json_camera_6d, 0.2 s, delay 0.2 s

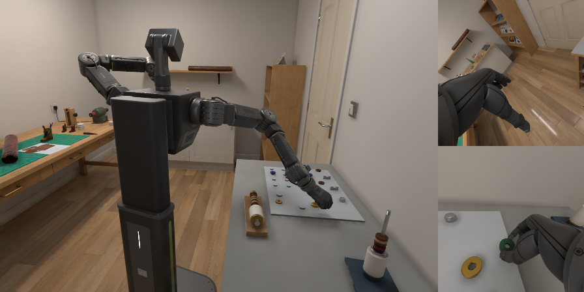R 448 253 1069, 30 76 58, 73 22 -65, 17, tips 13 18 104, 13 58 105, 5 37 58, -8 33 52, -18 33 47. L -324 -293 1481, -2 95 31, -38 28 -88, 81, tips 13 10 103, 18 -89 104, 3 -89 105, -11 -90 102, -24 -88 86. Base. Camera 626, 2 -95 -31
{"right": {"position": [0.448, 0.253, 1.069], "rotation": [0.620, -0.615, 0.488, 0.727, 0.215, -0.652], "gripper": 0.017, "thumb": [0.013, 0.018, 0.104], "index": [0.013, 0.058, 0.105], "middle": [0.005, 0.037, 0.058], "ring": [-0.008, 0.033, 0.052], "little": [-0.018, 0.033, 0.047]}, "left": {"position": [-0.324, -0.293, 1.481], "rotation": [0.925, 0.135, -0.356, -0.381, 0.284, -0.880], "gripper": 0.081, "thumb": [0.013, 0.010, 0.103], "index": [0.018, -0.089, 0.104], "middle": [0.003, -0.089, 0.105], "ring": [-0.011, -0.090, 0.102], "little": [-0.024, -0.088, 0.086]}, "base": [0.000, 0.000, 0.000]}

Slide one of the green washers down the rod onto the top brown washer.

{"right": {"position": [0.391, 0.201, 0.978], "rotation": [0.723, -0.579, 0.378, 0.601, 0.257, -0.757], "gripper": 0.002, "thumb": [0.013, 0.022, 0.104], "index": [0.013, 0.054, 0.104], "middle": [0.005, 0.037, 0.057], "ring": [-0.008, 0.035, 0.051], "little": [-0.018, 0.034, 0.046]}, "left": {"position": [-0.325, -0.293, 1.481], "rotation": [0.924, 0.133, -0.357, -0.381, 0.285, -0.880], "gripper": 0.081, "thumb": [0.013, 0.010, 0.103], "index": [0.018, -0.089, 0.104], "middle": [0.003, -0.089, 0.105], "ring": [-0.011, -0.090, 0.102], "little": [-0.024, -0.088, 0.086]}, "base": [0.000, 0.000, 0.000]}
